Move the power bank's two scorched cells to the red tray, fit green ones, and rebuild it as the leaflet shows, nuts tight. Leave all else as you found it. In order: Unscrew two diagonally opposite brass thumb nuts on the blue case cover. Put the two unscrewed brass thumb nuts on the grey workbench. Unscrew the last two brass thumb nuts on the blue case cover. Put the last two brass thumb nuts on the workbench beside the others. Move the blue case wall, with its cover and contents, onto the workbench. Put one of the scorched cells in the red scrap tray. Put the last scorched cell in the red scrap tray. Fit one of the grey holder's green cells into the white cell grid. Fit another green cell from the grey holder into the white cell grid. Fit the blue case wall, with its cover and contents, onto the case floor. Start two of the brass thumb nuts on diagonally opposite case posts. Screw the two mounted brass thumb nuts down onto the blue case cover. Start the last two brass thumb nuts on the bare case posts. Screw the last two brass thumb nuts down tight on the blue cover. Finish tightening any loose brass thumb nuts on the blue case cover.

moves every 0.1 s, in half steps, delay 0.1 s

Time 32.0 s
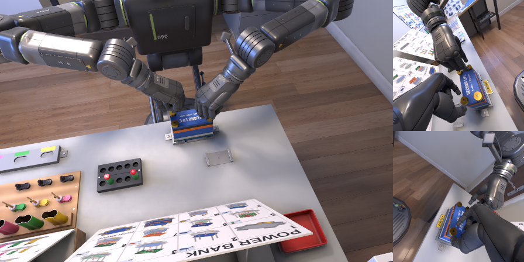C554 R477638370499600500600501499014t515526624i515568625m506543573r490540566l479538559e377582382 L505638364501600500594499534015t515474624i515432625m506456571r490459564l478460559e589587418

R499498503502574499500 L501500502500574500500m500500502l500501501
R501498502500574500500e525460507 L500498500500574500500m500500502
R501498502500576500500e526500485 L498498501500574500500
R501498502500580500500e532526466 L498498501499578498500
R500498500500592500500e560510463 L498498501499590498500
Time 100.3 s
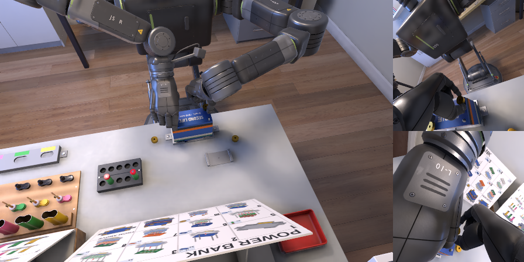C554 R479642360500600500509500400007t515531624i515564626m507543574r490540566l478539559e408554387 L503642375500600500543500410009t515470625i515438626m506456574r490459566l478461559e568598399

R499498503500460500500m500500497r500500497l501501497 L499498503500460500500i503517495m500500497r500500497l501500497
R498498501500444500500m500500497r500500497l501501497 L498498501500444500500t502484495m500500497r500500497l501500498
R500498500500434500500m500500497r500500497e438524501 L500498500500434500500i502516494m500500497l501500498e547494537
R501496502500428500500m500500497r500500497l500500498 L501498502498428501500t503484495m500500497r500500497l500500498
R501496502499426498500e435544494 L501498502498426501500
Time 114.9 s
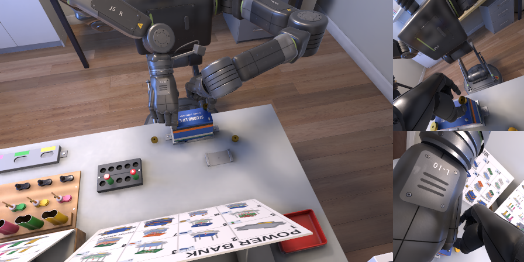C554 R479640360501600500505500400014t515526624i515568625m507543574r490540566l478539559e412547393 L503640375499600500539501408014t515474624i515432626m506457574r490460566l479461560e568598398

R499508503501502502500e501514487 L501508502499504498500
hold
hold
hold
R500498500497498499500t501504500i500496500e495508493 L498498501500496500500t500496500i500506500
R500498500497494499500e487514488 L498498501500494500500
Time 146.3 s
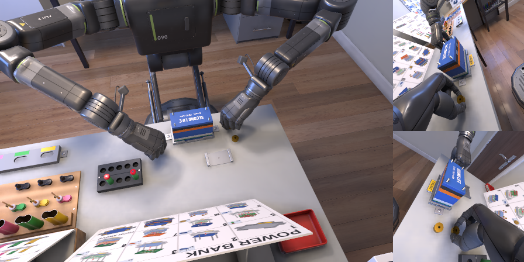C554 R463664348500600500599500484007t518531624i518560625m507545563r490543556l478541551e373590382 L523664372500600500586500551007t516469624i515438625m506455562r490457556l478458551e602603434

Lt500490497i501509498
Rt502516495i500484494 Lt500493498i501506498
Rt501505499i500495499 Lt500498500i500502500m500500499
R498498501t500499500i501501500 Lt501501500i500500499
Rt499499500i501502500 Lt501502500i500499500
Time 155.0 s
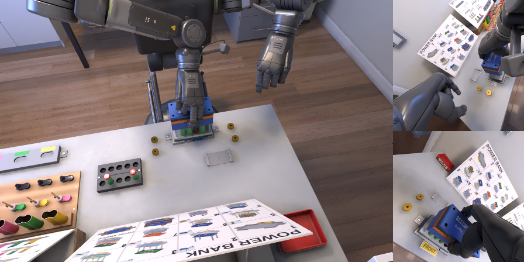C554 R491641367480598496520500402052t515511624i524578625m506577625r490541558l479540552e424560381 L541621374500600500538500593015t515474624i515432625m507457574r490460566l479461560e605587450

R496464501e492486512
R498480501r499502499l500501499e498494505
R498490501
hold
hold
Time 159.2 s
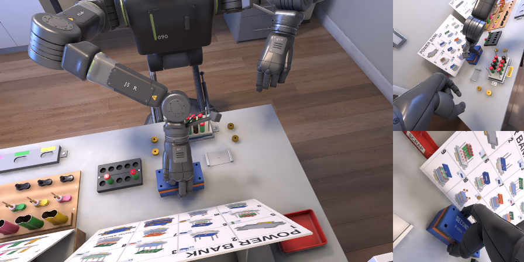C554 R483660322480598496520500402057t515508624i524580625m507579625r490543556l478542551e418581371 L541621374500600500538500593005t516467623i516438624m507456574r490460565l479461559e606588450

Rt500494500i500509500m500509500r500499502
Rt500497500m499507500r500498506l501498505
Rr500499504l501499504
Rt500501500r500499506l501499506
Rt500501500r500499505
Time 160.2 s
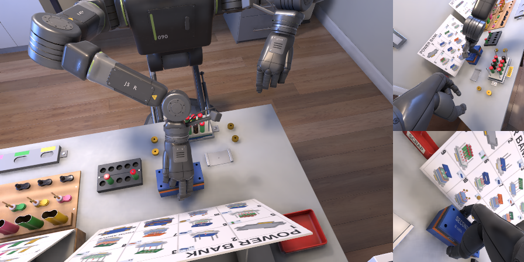C554 R483660322480598496520500402070t515504624i524589626m506589625r490540566l479539559e418581371 L541621374500600500538500593011t515472624i515435625m507457574r490460566l479461559e606588450

R498470501 L482500499497500499500
R499448503e497474510 L465504494497500497500
R498424501e495462515 L440510490496500495500
R493414503e488458518 L419516485495500493500
R474416504e469462519 L404520480494500491500
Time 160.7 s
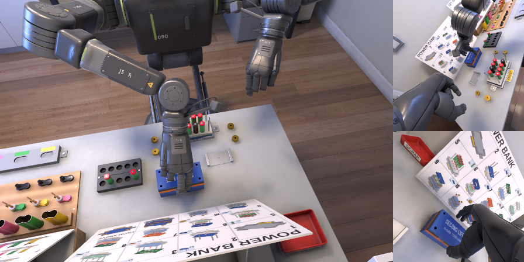C554 R483648322480598496520500402070t515504624i524589626m506589625r490540566l478539560e417575373 L532623372503600498538501593011t515472624i515435625m507457574r490460566l479461559e603585445

R449426508497500499500e448466521 L397520479492500490500
R418456511e419476524 L395522480492500490500
R396482514497502497500e401488527 L396522482493500492500
R388498517496502495500e393500530 L397522481493500492500
R398498515e401508531 L404522480493500492500
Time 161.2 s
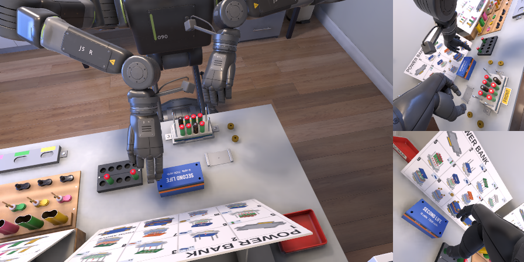C554 R465636324482598493520497402070t515504624i524589626m506589625r490540566l478539560e400568379 L506629366511599492538503592011t515472624i515435625m507457574r490460566l479461559e587576422

R425498511499500498500e429508526 L433526488
R452498509 L464532495497500497500
R479498506500502500500 L489522500
hold
hold
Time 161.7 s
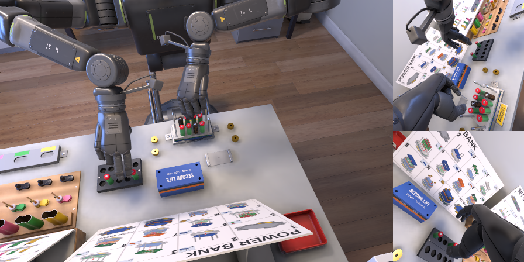C554 R450636326484598493519496402070t515504624i524589626m506589625r490540566l478539560e383569385 L493636363515598489538505592011t515472624i515435625m507457574r490460566l479461559e572574409

L501498502
hold
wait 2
R503498503
hold
hold
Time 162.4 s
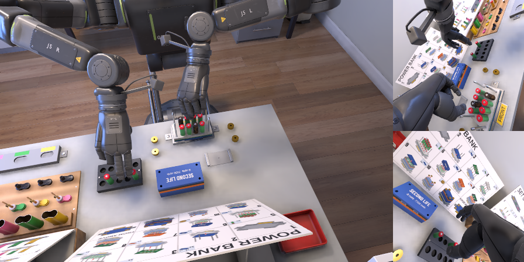C554 R450636326484598493519496402070t515504624i524589626m506589625r490540566l478539560e383569385 L493636363515598489538505592011t515472624i515435625m507457574r490460566l479461559e573575409

hold
Ri499501500
Rt500496500i498505500m499488496
Rt500491500i495511500m499465480
Rt500486499i493514499m500460462
Rt500488499i494510498m501472460
hold
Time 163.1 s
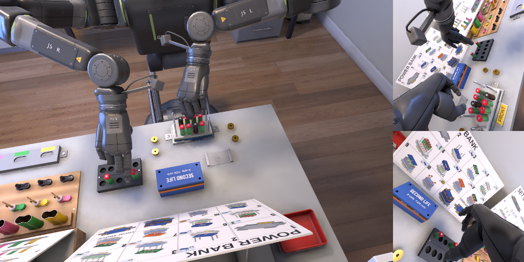C554 R451636326484598493519496402069t515492624i517603625m505549595r490540566l478539560e383569385 L493636363515598489538505592011t515472624i515435625m507457574r490460566l479461559e573574409

hold
Rm500499494
Rm500500495
hold
Rt500508502i499491502 L501506502
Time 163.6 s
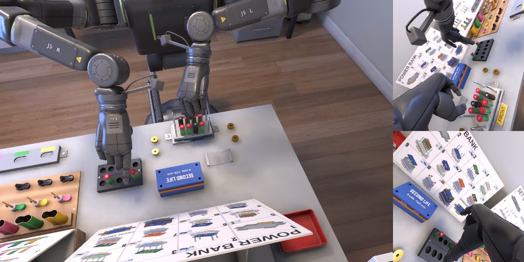C554 R451636326484598493519496402072t515488623i515606624m506543575r490540566l478539560e383569385 L493636363515598489538505592011t515472624i515435625m507457574r490460566l479461559e573574409

Rt500514502i499485502 L501522504
Rt500514501i500485501 L503538503
Ri500489500 L503544503
Ri500490499 L501544502
Rt500503499i500489500 L501534502
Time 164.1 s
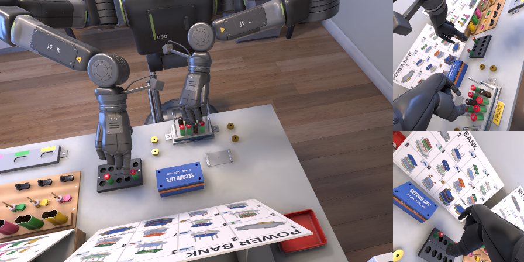C554 R451636326484598493519496402046t515504625i515587626m506544574r490540566l478539560e383569385 L494644364515598489538505592011t515472624i515435625m507457574r490460566l479461559e573579407

Rt500508500i500488500 L501530502500502500500
Rt500511500i500488500 L501526502e498510494
Rt500509500i500488500 L501522502e496506495
Rt500509500i500495500 L501510502e497504497
Rt500510500i500495500 Le499506498
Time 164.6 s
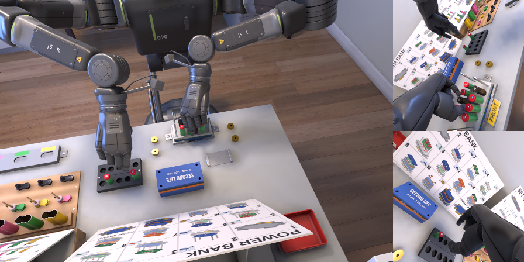C554 R451636326484598493519496402026t515515625i515568626m506543574r490540566l478539560e383569385 L494652363515598489539504592011t515472624i515435625m507457574r490460566l479461559e572583405

R501498502t500511500
Rt500502499i500495499
Rt500502500i500499500 Lt500498500
Rt500502500i500499500 Lt500495500i500504500
Rt501514497i501490497m500500498r500500499l501500499
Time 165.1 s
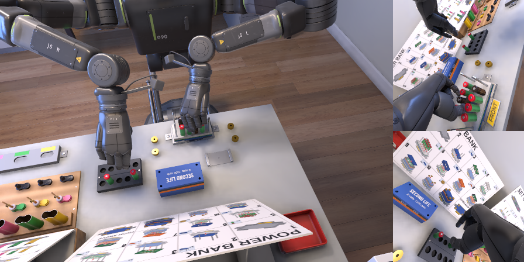C554 R451636326484598493519496402015t515524625i515564625m506543574r490540566l478539560e383569385 L494652363514598489539504592010t515471624i515435625m507457574r490460566l479461559e572583404

Rt500504500i500501500m500501500r500500501l501500500 L501500502t499495500i500504500
Rm500500501r500500501 Lt499496500i500504500
Lt500498499i500502499
L501498502t502489496i502511496m500500498r500500498l500500499
Lt503480492i504519492m500500497r500500497l501500497
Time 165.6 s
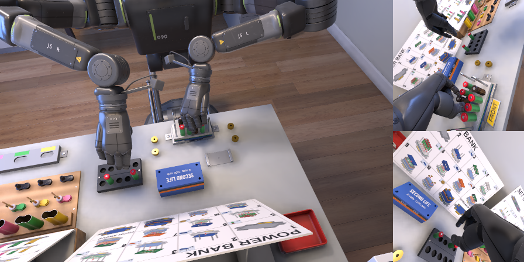C554 R451636326484598493519496402010t515529625i515565625m506544575r490540566l479539560e383569385 L494652363514598489539504592004t515467624i515439625m507457574r490460566l479461559e572583404

Lt503476490i504523490m500500497r500500497
Lm500500497r500500497l501499497
Lt503478491m500500497r500500497
Lt506479492i496522490m500500497r500500497l500500498
Lt509485495i494516493m500500497r500500497l500500498
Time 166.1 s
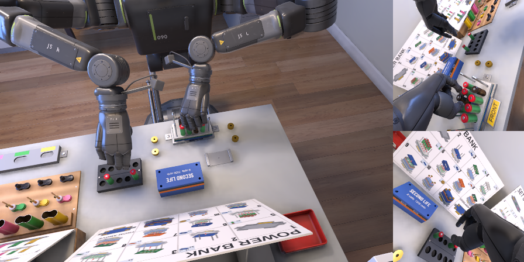C554 R451636326484598493519496402010t515529625i515565625m506544575r490540566l479539560e383569385 L494652363514598489539505592000t511462623i525443624m507456569r490460561l479460555e572583404

L501488504t511492498i495509497m500500497l500500498
L501472502i499508497m500500497r500499497l500499498
L501450502m500500497l500499498
L501432502t501489497i501509497
L501418502t498489497i501510497m500499498r499499499l500499499e503456523
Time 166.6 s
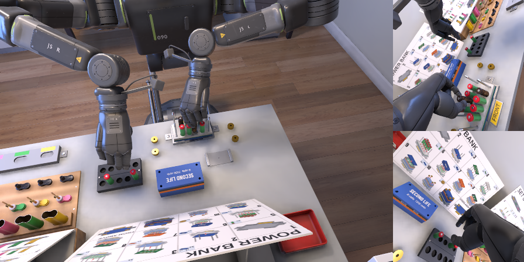C554 R451636326484598493519496402010t515529625i515565625m506544575r490540566l479539560e383569385 L494645364514598489539505592002t520465624i516440625m507456564r490459557l479459552e573581406

L504412499t498488496i502511496l500499499e502454525
L521424477i502513496r500499499e512472525
L543444452t500487496r500498499e522492523
L562470430t500486495i503515495
L571486420t500484494i503516494
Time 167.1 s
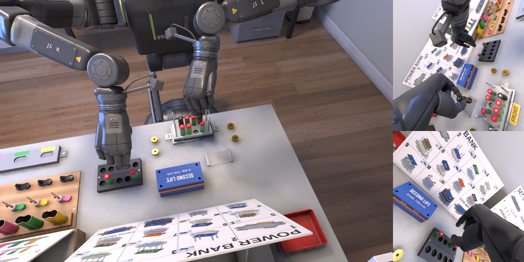C554 R450636326484598493519496402010t515529625i515565625m506544575r490540566l479539560e383569385 L500627357515598489539504592002t519465624i516440625m507455563r490457556l478458551e576573412

L574498416500498500500t500482493i503519493
L574500416498496501500t500479492i503521491e513522501
L572504417498490501500t500477491i504523490
L574508416498486501500i504524490
L572516417499482498500
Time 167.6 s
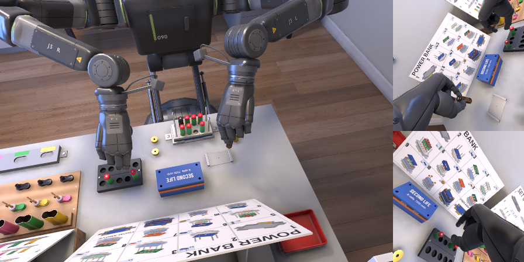C554 R451636326484598493519496402010t515529625i515565625m506544575r490540566l479539560e383569385 L519627334514598490534504594002t518464624i516440625m507455563r490457556l478458551e581579413

L572522415499476498500
L570526416497472499500e473516470
L569528419497468499500t507477491i498524489
L567528419497468499500t510477491
L569532419498468501500
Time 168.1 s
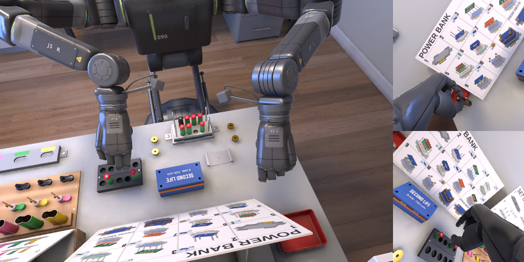C554 R451636326484598493519496402010t515529625i515565625m506544575r490540566l479539560e383569385 L538634312517598494512504599000t511464623i519441625m507455563r490457556l478458551e576584407

L560526429498472501500t512476490i502523489
L547520445497478499500
L529510465497486499500t504475489i503522490
L514504481499492498500
L506500493499496498500t500476490
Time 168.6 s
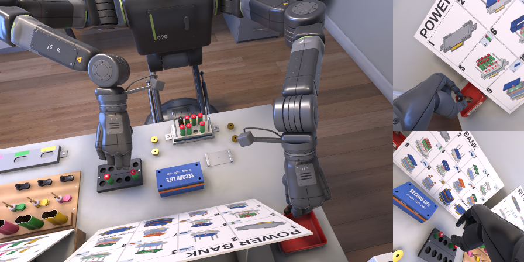C554 R451636326484598493519496402010t515529625i515565625m506544575r490540566l479539560e383569385 L551640297517598497492504600002t521465624i518441625m507455563r490457556l478458551e566592398

hold
hold
hold
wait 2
Lt499477490i502523489
hold
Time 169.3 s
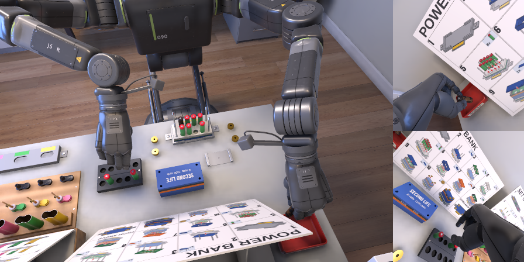C554 R451636326484598493519496402010t515529625i515565625m506544575r490540566l479539560e383569385 L551640296518598497491504600002t520465624i518441625m507455563r490457556l478458551e564592397

hold
hold
L502512488t505477491i498524489
L505530474t508477491
L503548475
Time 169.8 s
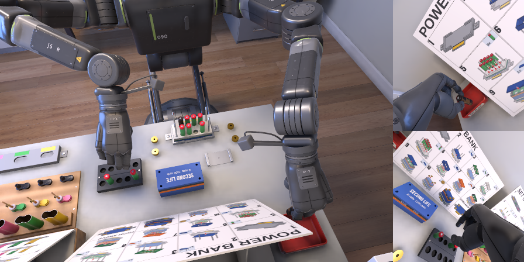C554 R451636326484598493519496402010t515529625i515565625m506544575r490540566l479539560e383569385 L552641295518598497491504600001t513464624i521441625m507455563r490457556l478458551e563593397

L503552486498498501500
L503544497e491522493
L501530502e494512496
L499518503t504476490i502523489
L499514503
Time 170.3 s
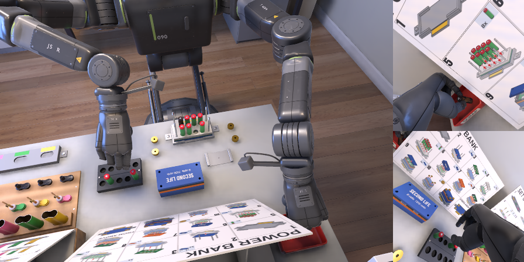C554 R451636326484598493519496402010t515529625i515565625m506544575r490540566l479539560e383569385 L552653291518598497490505599002t519465624i519441625m507455563r490457556l478458551e559600394

L501508502i504522490
hold
L500498504t499476490i504521491
hold
hold
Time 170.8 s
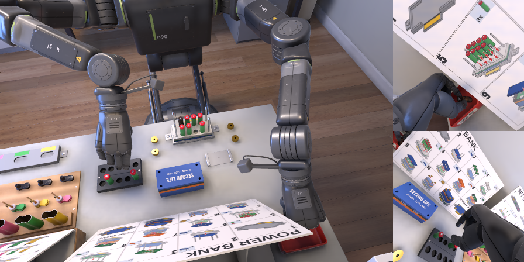C554 R451636326484598493519496402010t515529625i515565625m506544575r490540566l479539560e383569385 L552655291518598497490505599002t521465624i516441625m507455563r490457556l478458551e559601394

hold
hold
Lt499488496i501512496
Lt501500500i499500500
Lt500501500i500499500
